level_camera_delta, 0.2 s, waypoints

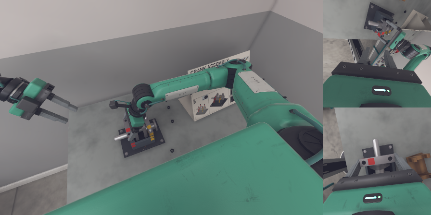R -152 545 277, -43 89 -15, -36 -1 93, 96. L -309 370 239, 62 78 -3, 68 -52 52, 44. Base. Head -22 54. Camera 683, 0 81 59, 100 0 0

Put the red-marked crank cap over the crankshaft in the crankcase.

R501515501500500500490 L500500500 B500500500 E500500
